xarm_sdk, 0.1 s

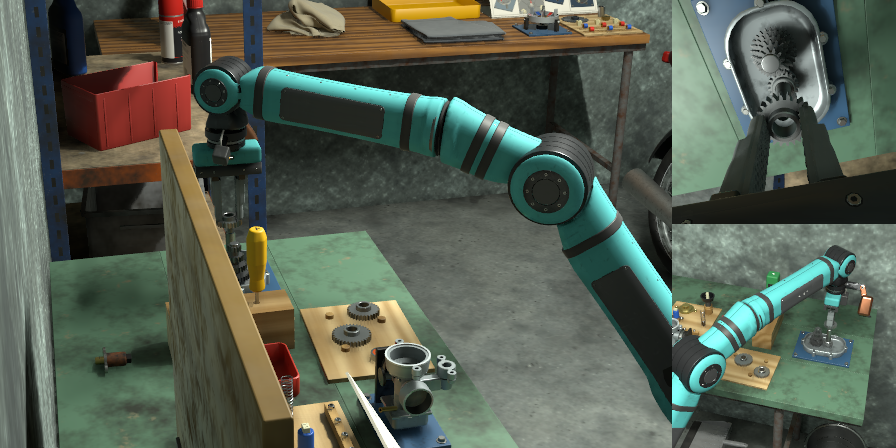R 837 -446 993, 0 0 -100, 100 1 0, 25. Base. Camera 1032 1326 1730, -19 -90 -39, -98 21 0
arm.set_servo_cartesian([836.6, -445.8, 992.8, -180.0, -0.3, 90.8])
arm.set_gripper_position(189)
base.move(0.0, 0.0, 0.0)

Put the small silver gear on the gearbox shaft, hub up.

arm.set_servo_cartesian([835.9, -446.4, 979.2, -180.0, -0.3, 90.8])
arm.set_gripper_position(0)
base.move(0.1, 0.0, 0.0)
